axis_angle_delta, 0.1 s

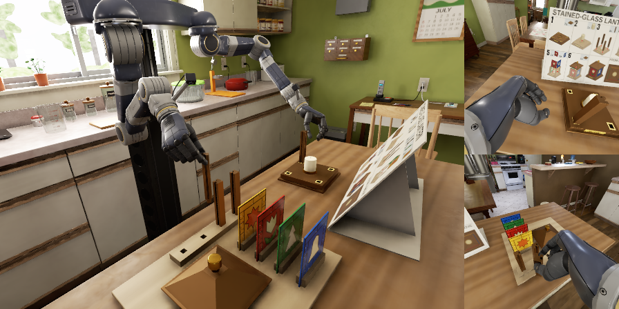R 392 -287 184, 50 27 -82, 49 -87 1, 4, tips 15 31 124, 16 58 125, 6 44 69, -9 40 62, -18 35 59. L 551 244 98, 15 -66 -73, -98 -22 1, 16, tips 15 -31 124, 21 -62 126, 4 -62 125, -12 -63 122, -28 -65 109. Base. Camera 751 -760 439, -47 80 -39, 87 49 -5

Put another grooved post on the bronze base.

right position: 0.1 2.2 -0.1; rotation: 0.04 -0.01 1.00 10.0; gripper: 0.0; thumb: 0.4 2.8 -1.1; index: 0.5 -2.5 -1.2; middle: 0.0 0.0 0.0; ring: 0.0 0.0 -0.1; little: 0.0 0.0 0.0
left position: 0.0 0.0 0.0; gripper: 1.6; thumb: 0.0 0.0 0.0; index: 0.0 0.0 0.0; middle: 0.0 0.0 0.0; ring: 0.0 0.0 0.0
base: 0.0 0.0 0.0
